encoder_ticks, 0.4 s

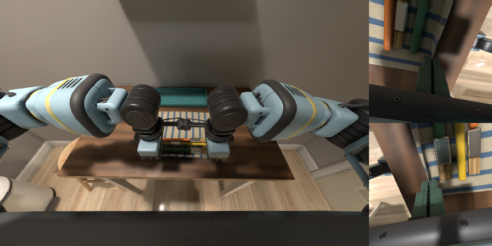R joints 110 30 -81 123 85 -98 4, 381 -85 34, -6 0 -100, 100 -2 -6, 2. L joints 118 31 -89 123 89 -91 1, 387 88 35, -6 0 -100, -100 1 6, 2. Torso joints 314. Base. Head 0 53. Camera 216 0 427, 61 0 -80, 0 -100 0
3301,2385,1123,3448,3020,936,2089,2,3386,2396,1035,3442,3056,1012,2062,2,314,0,0,2048,2047,2649

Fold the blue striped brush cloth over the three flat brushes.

3294,2343,1148,3196,3168,885,1906,2,3375,2345,1049,3184,3220,951,1867,1,315,0,0,2048,2048,2647
